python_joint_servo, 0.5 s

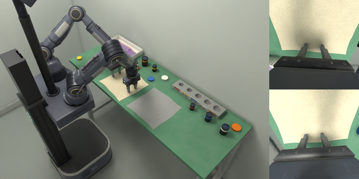R joints 29 31 19 116 -48 41 -59, 396 -289 865, 0 0 -100, 100 -8 0, 46. L joints -31 60 11 90 -34 49 -29, 412 -95 864, 0 0 -100, -100 7 0, 46. Torso joints 530. Base. Camera -301 -1152 2002, 45 54 -72, 75 -66 -2
right.servo_j([0.507, 0.537, 0.339, 2.025, -0.845, 0.710, -1.031])
right.gripper.move(0.046)
left.servo_j([-0.548, 1.041, 0.185, 1.577, -0.599, 0.852, -0.512])
left.gripper.move(0.046)
torso.move(0.530)
base.move(0.000, 0.000, 0.000)

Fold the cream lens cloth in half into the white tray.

right.servo_j([0.504, 0.553, 0.331, 2.017, -0.853, 0.704, -1.027])
left.servo_j([-0.549, 1.055, 0.184, 1.566, -0.599, 0.853, -0.513])
